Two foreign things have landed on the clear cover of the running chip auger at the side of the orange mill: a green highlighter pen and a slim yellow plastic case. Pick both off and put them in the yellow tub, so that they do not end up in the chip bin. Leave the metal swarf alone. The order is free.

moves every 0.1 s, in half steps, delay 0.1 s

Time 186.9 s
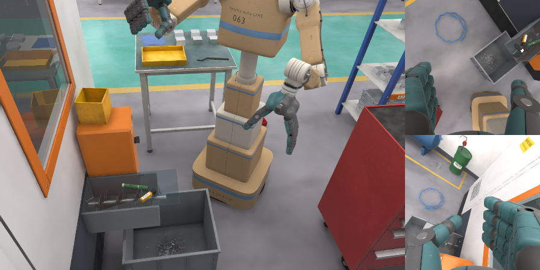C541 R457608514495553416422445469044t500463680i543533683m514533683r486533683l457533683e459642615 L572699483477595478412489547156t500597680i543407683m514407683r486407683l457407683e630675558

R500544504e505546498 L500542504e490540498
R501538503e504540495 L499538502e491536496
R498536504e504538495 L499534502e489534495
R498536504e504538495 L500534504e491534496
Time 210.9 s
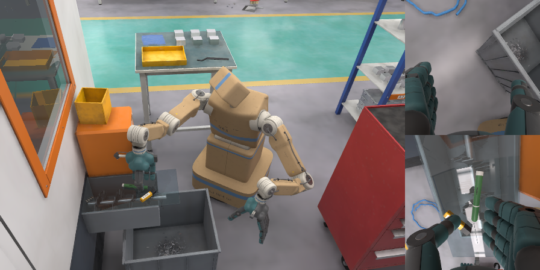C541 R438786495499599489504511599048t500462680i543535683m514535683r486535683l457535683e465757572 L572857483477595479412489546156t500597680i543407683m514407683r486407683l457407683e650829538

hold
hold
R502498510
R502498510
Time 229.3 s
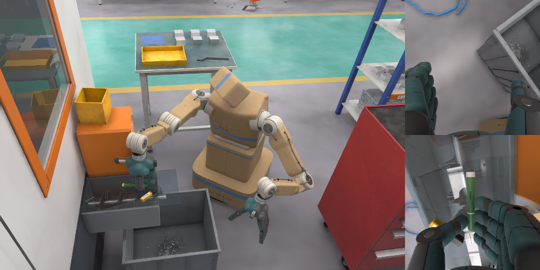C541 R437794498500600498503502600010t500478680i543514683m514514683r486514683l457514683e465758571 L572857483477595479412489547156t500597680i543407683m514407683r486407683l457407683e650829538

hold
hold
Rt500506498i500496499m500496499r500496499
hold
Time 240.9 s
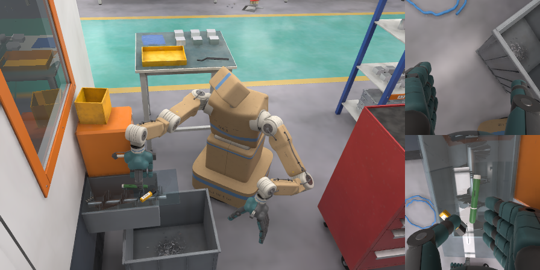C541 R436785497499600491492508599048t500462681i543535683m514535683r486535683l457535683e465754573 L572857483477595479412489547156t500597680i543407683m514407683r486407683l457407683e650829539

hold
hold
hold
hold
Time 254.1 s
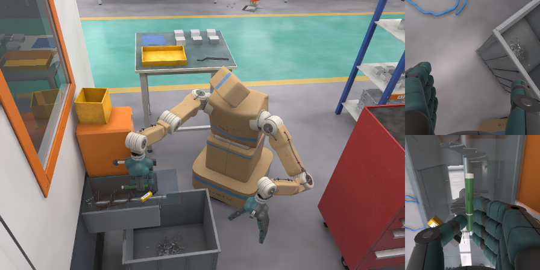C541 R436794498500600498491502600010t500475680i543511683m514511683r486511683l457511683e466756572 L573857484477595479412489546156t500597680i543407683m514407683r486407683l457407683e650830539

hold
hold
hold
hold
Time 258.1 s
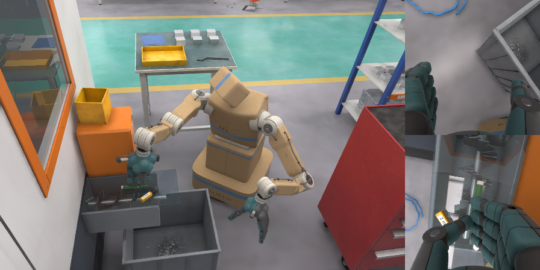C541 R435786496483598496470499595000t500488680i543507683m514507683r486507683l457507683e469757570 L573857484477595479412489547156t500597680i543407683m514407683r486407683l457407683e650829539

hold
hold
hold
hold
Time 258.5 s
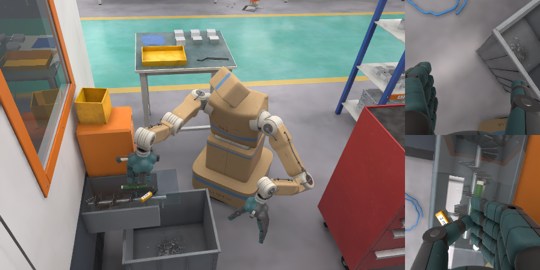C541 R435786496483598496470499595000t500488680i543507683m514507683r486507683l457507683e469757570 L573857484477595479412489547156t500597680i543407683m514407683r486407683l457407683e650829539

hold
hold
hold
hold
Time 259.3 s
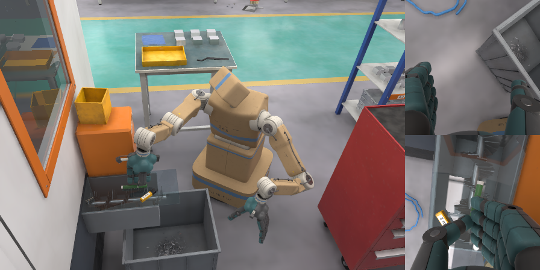C541 R435786496483598496470499595000t500488680i543507683m514507683r486507683l457507683e469757570 L573857484477595479412489547156t500597680i543407683m514407683r486407683l457407683e650829539

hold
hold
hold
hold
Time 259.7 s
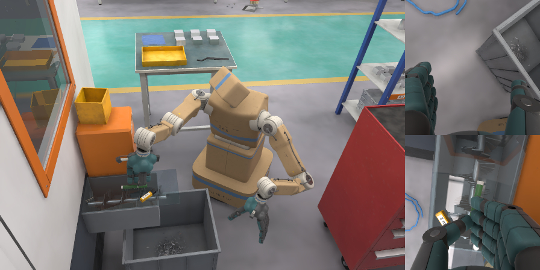C541 R435786496483598496470499595000t500488680i543507683m514507683r486507683l457507683e469757570 L573857484477595479412489547156t500597680i543407683m514407683r486407683l457407683e650829539

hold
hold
R504494506497498501500t500499500i500501500m500501500r500501500l500501500
R506488501497496503500t500492500i500509500m500508500r500508500l500509500
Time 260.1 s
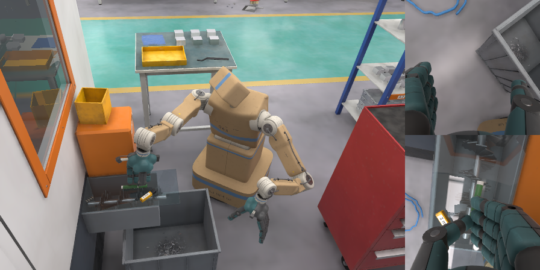C541 R435786496483598496470499595000t500488680i543507683m514507683r486507683l457507683e469757570 L573857484477595479412489547156t500597680i543407683m514407683r486407683l457407683e650829539

R509486495494494504500t500483501i500518500m500520501r500520501l500518500
R510482487489492506500t500481501i500515500m500515500r500515500l500515500
R512482479488488508500i500515500m500515500r500515500l500515500
R517478472486486507500i500509500m500509500r500509500l500509500
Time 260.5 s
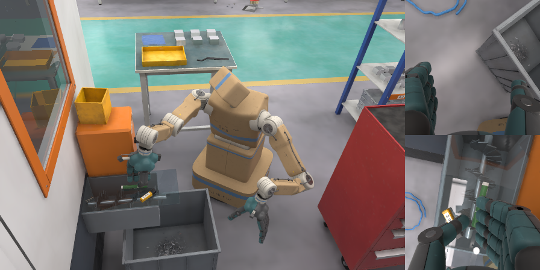C541 R436782492479597489465503593022t500475680i543522684m514522684r486522684l457522684e470759569 L573857484477595479412489547156t500597680i543407683m514407683r486407683l457407683e650829539

R519476471485484509500
R518480473487480510500
R521486477492478508500
R522488484496478505500
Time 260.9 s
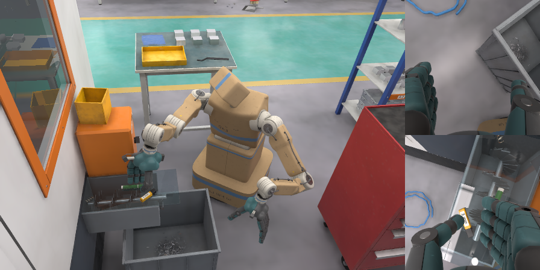C541 R440779485475594478453508588035t500469681i543529684m514529684r486529684l457529684e471760568 L573857484477595479412489547156t500597680i543407683m514407683r486407683l457407683e650829539

R522494494501478503500
R519504506507478499500
R519512517511482494500
R516516524515484491500
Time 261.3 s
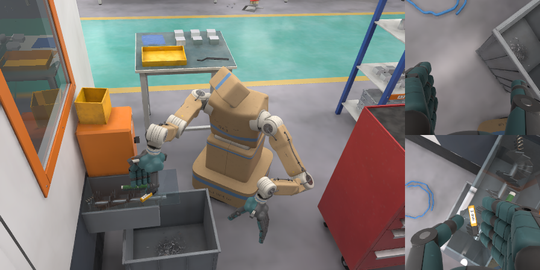C541 R444778482478594475439506579036t500468681i543529684m514529684r486529684l457529684e473759568 L573857484477595479412489547156t500597680i543407683m514407683r486407683l457407683e650829539

R513516525513486490500
R511514525510488491500
R511516520508492492500
R510514517507494494500
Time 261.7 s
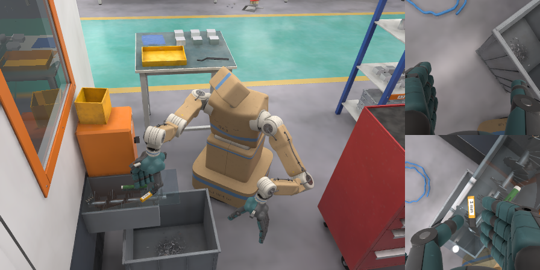C541 R447782486486597483431503572036t500468681i543529684m514529684r486529684l457529684e473758568 L572857484477595479412489547156t500597680i543407683m514407683r486407683l457407683e650829539

R507508514504494495500
R505504513
R502500510500498500500
R501500507
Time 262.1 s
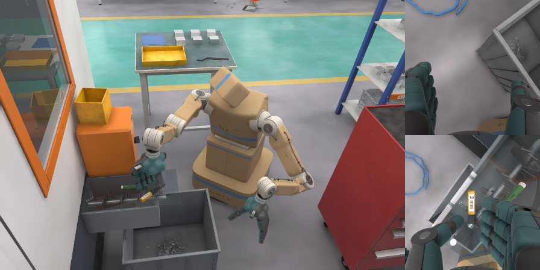C541 R449784488490598486428502569036t500468681i543529684m514529684r486529684l457529684e473759568 L573857484477595479412489547156t500597680i543407683m514407683r486407683l457407683e650829539

hold
hold
hold
hold
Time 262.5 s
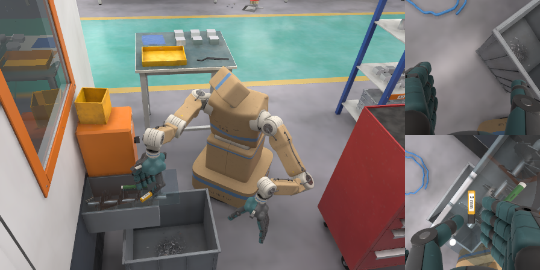C541 R449784488489598486428502569036t500468681i543529684m514529684r486529684l457529684e473759568 L573857484477595479412489547156t500597680i543407683m514407683r486407683l457407683e650829539

R501500507
hold
hold
hold
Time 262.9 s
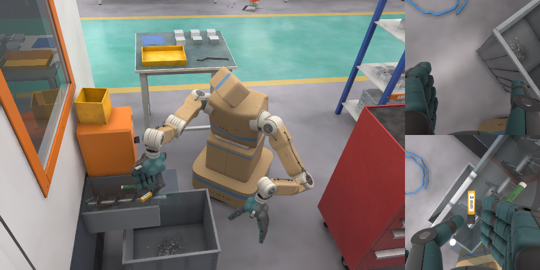C541 R449785488490598486428502569036t500468681i543529684m514529684r486529684l457529684e473759568 L573857484477595479412489547156t500597680i543407683m514407683r486407683l457407683e650829539

hold
hold
hold
hold
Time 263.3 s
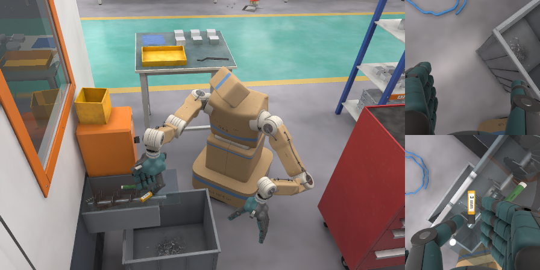C541 R449785488490598486428502569036t500468681i543529684m514529684r486529684l457529684e473759568 L573857484477595479412489547156t500597680i543407683m514407683r486407683l457407683e650829539

hold
hold
hold
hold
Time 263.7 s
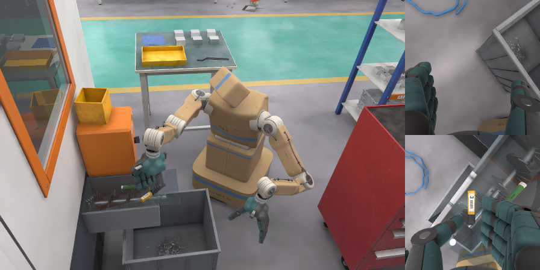C541 R449785488490598486428502569036t500468681i543529684m514529684r486529684l457529684e473759568 L573857484477595479412489546156t500597680i543407683m514407683r486407683l457407683e650829539

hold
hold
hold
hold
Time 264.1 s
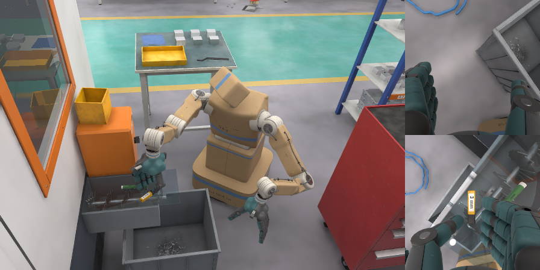C541 R449785488490598486428502569036t500468681i543529684m514529684r486529684l457529684e473759568 L573857484477595479412489547156t500597680i543407683m514407683r486407683l457407683e650829539

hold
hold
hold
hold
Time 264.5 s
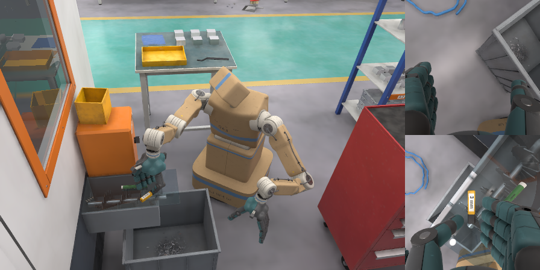C541 R449785488490598486428502569036t500468681i543529684m514529684r486529684l457529684e473759568 L573857484477595479412489547156t500597680i543407683m514407683r486407683l457407683e650829539

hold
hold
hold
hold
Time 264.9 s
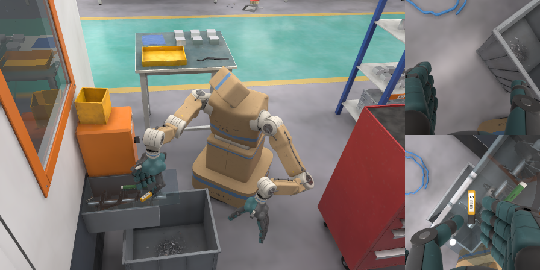C541 R449785488490598486428502569036t500468681i543529684m514529684r486529684l457529684e473759568 L573857484477595479412489547156t500597680i543407683m514407683r486407683l457407683e650829539

Ri500499500m500499500r500499500l500499500
R501502507501500498500
R501506507503500497500
R500508509503500497500
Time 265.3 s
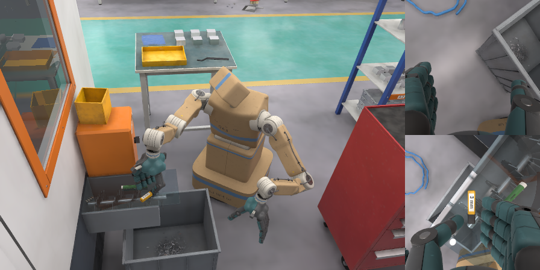C541 R449785488490599486428502569035t500468681i543529684m514529684r486529684l457529684e473759568 L573857484477595479412489547156t500597680i543407683m514407683r486407683l457407683e650829539

R502506510
R501508512502500496500
R501510512503498497500
R503506512503498497500
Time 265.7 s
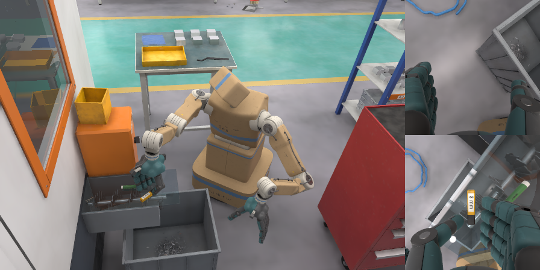C541 R449787488493599489428502569035t500468681i543529684m514529684r486529684l457529684e474756569 L572857484477595479412489546156t500597680i543407683m514407683r486407683l457407683e650829539

R503508512
R503504512
R501506512501500498500
R503504512
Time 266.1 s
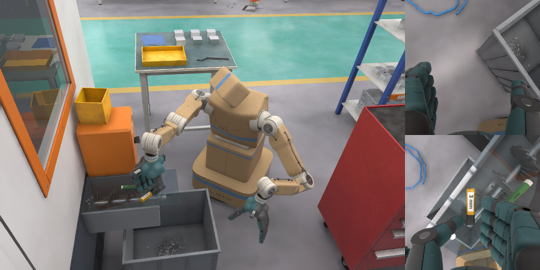C541 R449789488494599491427502569035t500468681i543529684m514529684r486529684l457529684e474756569 L573857484477595479412489547156t500597680i543407683m514407683r486407683l457407683e650829539

R504504515503500499500
R501512512
R503504512
R501506512
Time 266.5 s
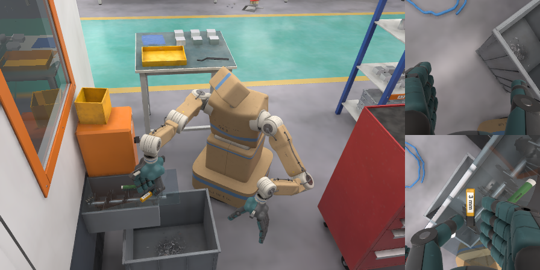C541 R449790488495600493427501568035t500468681i543529684m514529684r486529684l457529684e475752569 L573857484477595479412489547156t500597680i543407683m514407683r486407683l457407683e650829539

R501508512
R503504512498500499500
R503506512
R501506512
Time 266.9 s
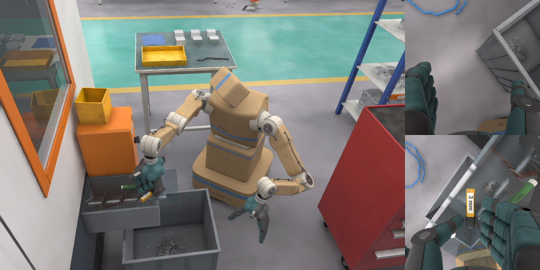C541 R449792488495600492427502568035t500468681i543529684m514529684r486529684l457529684e474756568 L573857484477595479412489547156t500597680i543407683m514407683r486407683l457407683e650829539

R502506510
R502498510 L501496503
hold
hold
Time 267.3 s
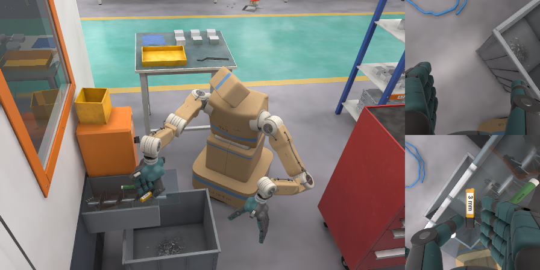C541 R449792488495600492427502568035t500468681i543529684m514529684r486529684l457529684e474757568 L573857484477595479412489547156t500597680i543407683m514407683r486407683l457407683e650829539

hold
hold
hold
R502502510
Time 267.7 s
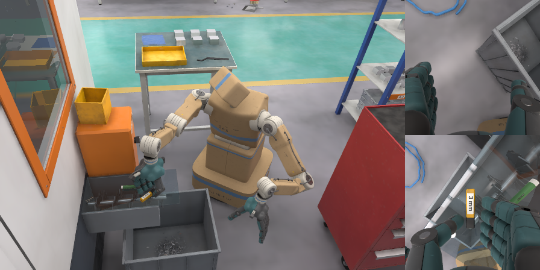C541 R449792488495600492427502568035t500468681i543529684m514529684r486529684l457529684e473757568 L573857484477595479412489546156t500597680i543407683m514407683r486407683l457407683e650829539

R502506510t500504500i500497500m500497500r500497500l500497500
Rt500506500i500495500m500495500r500495500l500495500
Ri500495500m500495500r500495500l500495500
Rt500506500i500495500m500495500r500495500l500495500
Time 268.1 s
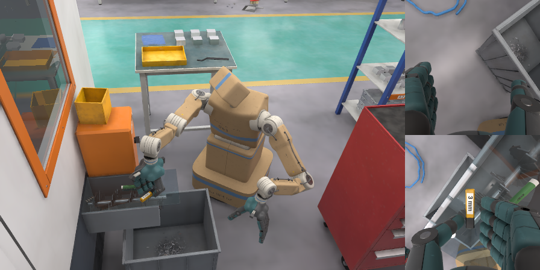C541 R449793489495600492427502568031t500470681i543527684m514527684r486527684l457527684e473757568 L573857484477595479412489547156t500597680i543407683m514407683r486407683l457407683e650829539

R503504508t500506500i500495500m500495500r500495500l500495500
Rt500506500i500495500m500495500r500495500l500495500
Rt500506500i500495500m500495500r500495500l500495500
Rt500506500i500495500m500495500r500495500l500495500
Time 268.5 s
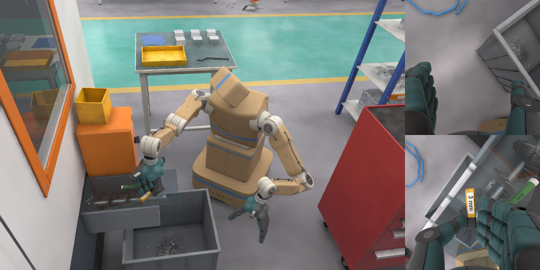C541 R449793489495600493427501568018t500477681i543520684m514520684r486520684l457520684e473757568 L573857484477595479412489546156t500597680i543407683m514407683r486407683l457407683e650830539

Rt500501500i500495500m500495500r500500499l500495500
Ri500494500m500499500r500501500l500494500
Rt500500499
Ri500494500l500494500
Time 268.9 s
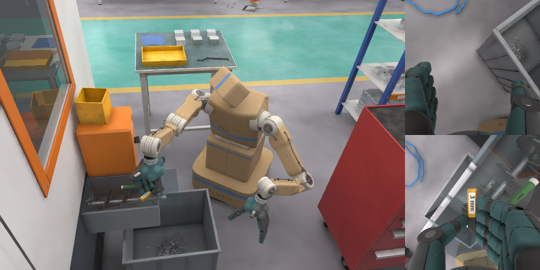C541 R449793489495600493427501568015t500477681i543518684m514518684r486518684l457518684e473757568 L573857484477595479412489546156t500597680i543407683m514407683r486407683l457407683e650830539

hold
Ri500494499l500494499
hold
hold
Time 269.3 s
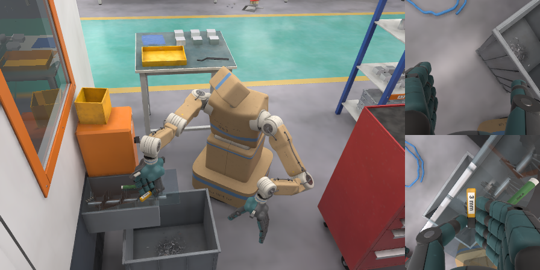C541 R449793489495600493427501568015t500476681i543517684m514517684r486517684l457517684e473757568 L573857484477595479412489546156t500597680i543407683m514407683r486407683l457407683e650830539

hold
hold
Rt500504498i500498499m500498499r500498499l500498499
Rt500507498i500497499m500497499r500497499l500497499
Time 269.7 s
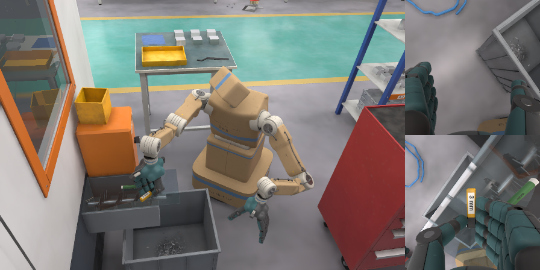C541 R449793489495600493427501568015t500476681i543517684m514517684r486517684l457517684e473757568 L573857484477595479412489546156t500597680i543407683m514407683r486407683l457407683e650830539

Rt500510496i500496498m500496498r500496498l500496498
Ri500496499m500496499r500496499l500496499
hold
Ri500496499m500496499r500496499l500496499
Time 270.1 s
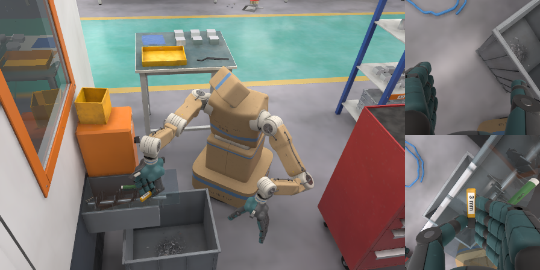C541 R449793489495600493427501568013t500477680i543516683m514516683r486516683l457516683e473757568 L573857484477595479412489546156t500597680i543407683m514407683r486407683l457407683e650830539

hold
hold
hold
hold
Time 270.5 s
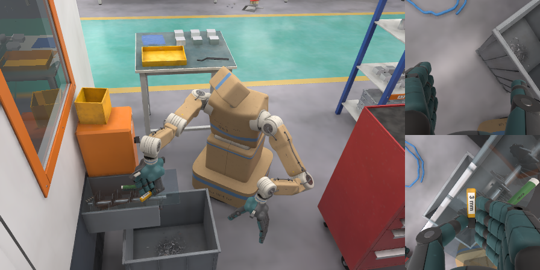C541 R449793489495600493427501568013t500478680i543516684m514516684r486516684l457516684e473757568 L573857484477595479412489546156t500597680i543407683m514407683r486407683l457407683e650830539

hold
hold
hold
hold
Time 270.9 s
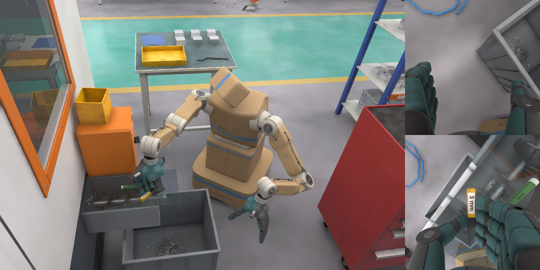C541 R449793489495600493427501568013t500478680i543516684m514516684r486516684l457516684e473757568 L573857484477595479412489546156t500597680i543407683m514407683r486407683l457407683e650830539

hold
hold
hold
hold
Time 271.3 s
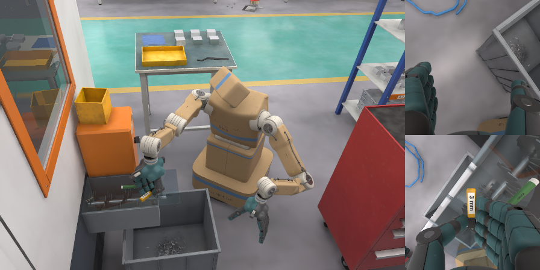C541 R449793489495600493427501568013t500478680i543516684m514516684r486516684l457516684e473757568 L573857484477595479412489546156t500597680i543407683m514407683r486407683l457407683e650830539

hold
hold
hold
hold
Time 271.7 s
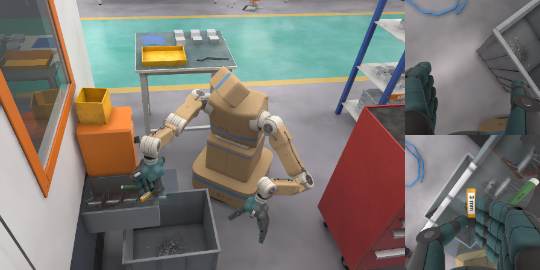C541 R449793489495600493427501568013t500478680i543516684m514516684r486516684l457516684e473757568 L573857484477595479412489546156t500597680i543407683m514407683r486407683l457407683e650830539

hold
Ri500495498m500495498r500495498l500495498
hold
hold
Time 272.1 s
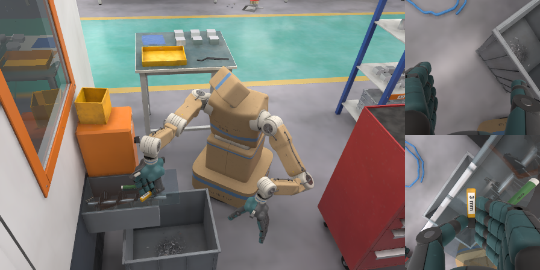C541 R449793489495600493427501568013t500478680i543516684m514516684r486516684l457516684e473757568 L573857484477595479412489546156t500597680i543407683m514407683r486407683l457407683e650830539

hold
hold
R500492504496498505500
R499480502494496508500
